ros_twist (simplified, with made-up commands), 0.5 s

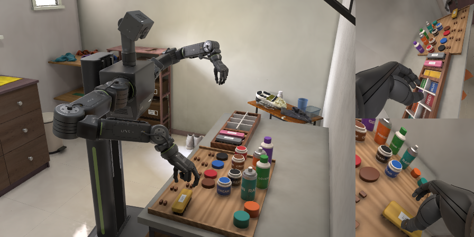R 411 -407 104, 1 0 -100, 100 -9 0, 53, tips 13 6 105, 20 72 105, 6 72 105, -8 34 55, -18 33 50. L 429 331 273, 0 -1 -100, -71 71 0, 15, tips 13 -25 105, 20 -53 105, 5 -54 105, -9 -34 55, -18 -33 50. Base. Camera 622 -1353 734, -23 90 -37, 97 24 0

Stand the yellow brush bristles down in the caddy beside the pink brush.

right_twist: {linear: {x: -0.005, y: -0.024, z: -0.013}, angular: {x: 0.00, y: 0.00, z: 0.00}}
right_gripper: {position: 0.053}
right_thumb: {thumb_x: 0.000, thumb_y: 0.000, thumb_z: 0.000}
right_index: {index_x: 0.000, index_y: 0.000, index_z: 0.000}
right_middle: {middle_x: 0.000, middle_y: 0.000, middle_z: 0.000}
right_ring: {ring_x: 0.000, ring_y: 0.000, ring_z: 0.000}
right_little: {little_x: 0.000, little_y: 0.000, little_z: 0.000}
left_twist: {linear: {x: 0.000, y: 0.000, z: 0.000}, angular: {x: 0.00, y: 0.00, z: 0.00}}
left_gripper: {position: 0.015}
left_thumb: {thumb_x: 0.000, thumb_y: 0.000, thumb_z: 0.000}
left_index: {index_x: 0.000, index_y: 0.000, index_z: 0.000}
left_middle: {middle_x: 0.000, middle_y: 0.000, middle_z: 0.000}
left_ring: {ring_x: 0.000, ring_y: 0.000, ring_z: 0.000}
left_little: {little_x: 0.000, little_y: 0.000, little_z: 0.000}
cmd_vel: {linear: {x: 0.000, y: 0.000}, angular: {z: 0.000}}
